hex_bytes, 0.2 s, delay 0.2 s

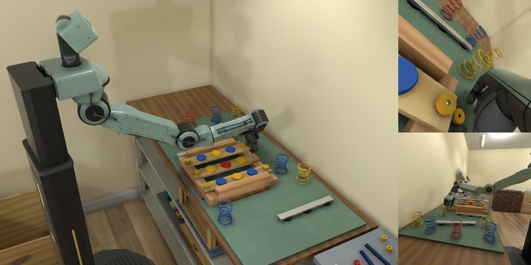R 258 1079 1618, 20 98 5, -26 0 97, 27, tips 22 24 129, 22 88 130, 8 52 89, -13 48 79. Camera 1112, 0 52 85, 100 1 0

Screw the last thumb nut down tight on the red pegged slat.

81D80188A800800800CC28008308008027D5801800800800800800800
